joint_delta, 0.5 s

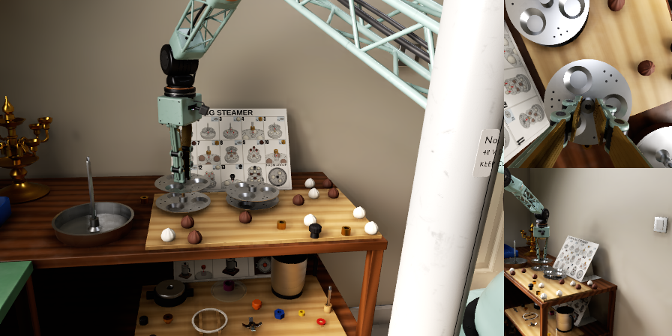R joints -24 60 65 0 55 -35, 938 406 115, 0 0 -100, -86 51 0, 23. Torso joints 155. Camera -272 401 546, 93 -16 -32, -16 -99 3

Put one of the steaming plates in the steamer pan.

R478465492501542516491
